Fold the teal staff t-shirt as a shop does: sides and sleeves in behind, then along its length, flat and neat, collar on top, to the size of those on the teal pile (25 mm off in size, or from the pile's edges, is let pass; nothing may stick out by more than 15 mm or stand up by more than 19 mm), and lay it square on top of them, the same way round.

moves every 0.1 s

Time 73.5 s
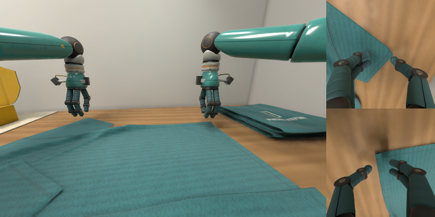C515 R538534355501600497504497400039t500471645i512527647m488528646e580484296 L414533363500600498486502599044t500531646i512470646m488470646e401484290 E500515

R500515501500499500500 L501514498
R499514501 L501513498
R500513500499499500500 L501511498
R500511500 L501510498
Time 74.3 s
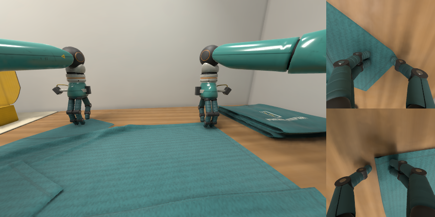C515 R538542355501600496505496400040t500471646i512528647m488528646e579488296 L414541362500600498486502599043t500531645i512470646m488470646e400488289 E500515

hold
R500501500
R500503500 L500502500
hold
Rt500501500
R500503499t500504499i500497499m500498500 L500502499t500495499i500504500m500504500
R500503498t500508498i500494499m500495499 Lt500488497i500508498m500508498
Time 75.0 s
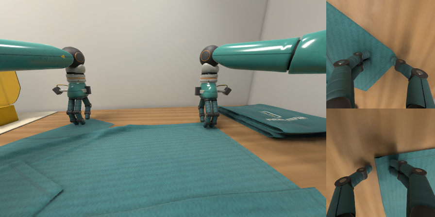C515 R538543355501600496505496400038t500472645i512527646m488527646e579488296 L414541361500600499486501599040t500529645i512472646m488472646e400488289 E500515

R501502497t500515496i500489498m500490498 L500502498t500480494i500515496m500515496
R501502497t500517495i500487497m500488497 Lt500474490i500521494m500521494
Rt500518493i500484495m500485496 L500500499t500481492
R500501498t500508498i500491498m500491499 Lt500491498i500510498m500510498
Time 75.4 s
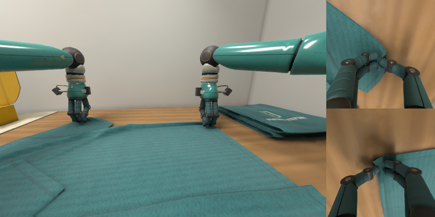C515 R538543354501600496505496400005t500492639i512513643m488514643e580489295 L414541361500600498486502599000t500504636i512491641m488491641e399488289 E500515

R501500498t500502501i500496500m500496500 L500500499t500501503i500503501m500503501
R501500498t500498503i500500502 L500500498t500504505i500499502m500500502
R500500498t500497503i500501502m500501502 Lt500506504i500497502m500497502
R500500497 L501500499t500509505i500494503m500494503
